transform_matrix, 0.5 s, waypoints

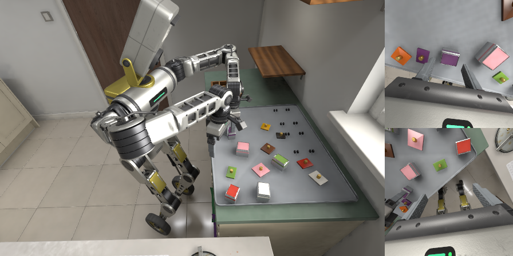R 402 -44 208, 0 0 -100, 0 -100 0, 110. L 361 199 85, 0 0 -100, 57 -82 0, 64. Base. Camera 599 -512 753, -41 62 -67, 87 49 -8
right matrix: 1.000 0.000 0.001 0.402 0.000 -1.000 0.000 -0.044 0.001 0.000 -1.000 0.208; gripper: 0.110
left matrix: 0.821 0.570 0.001 0.361 0.570 -0.821 -0.003 0.199 -0.001 0.003 -1.000 0.085; gripper: 0.064
base: 0.000 0.000 0.000

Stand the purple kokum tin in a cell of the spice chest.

right matrix: 1.000 0.000 0.000 0.402 0.000 -1.000 0.000 -0.044 0.000 0.000 -1.000 0.208
left matrix: 0.816 0.578 0.001 0.364 0.578 -0.816 0.004 0.199 0.003 -0.003 -1.000 0.050
